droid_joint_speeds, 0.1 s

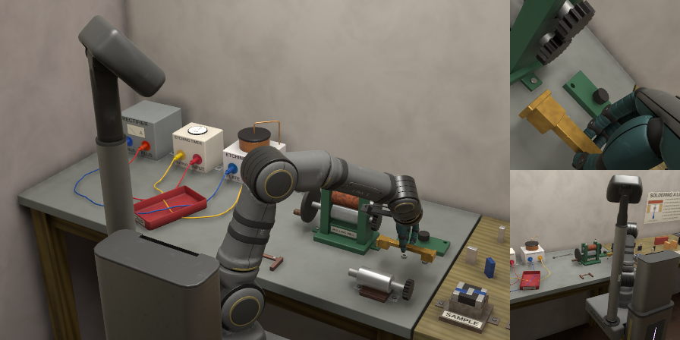R joints 32 10 -5 106 37 39 -60, 467 -208 74, 0 0 -100, 100 0 0, 11, tips 13 27 104, 18 51 105, 4 52 105. Torso joints 456. Base. Camera -874 -621 961, 76 46 -45, 51 -86 -1

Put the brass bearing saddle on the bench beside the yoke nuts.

[0.06, 0.12, 0.07, 0.12, 0.22, -0.19, -0.27, 1.00, 0.000, 0.000, 0.000, 0.000, 0.000, 0.000, 0.000, 0.000, 0.000, 0.000, 0.000, 0.000, 0.00]
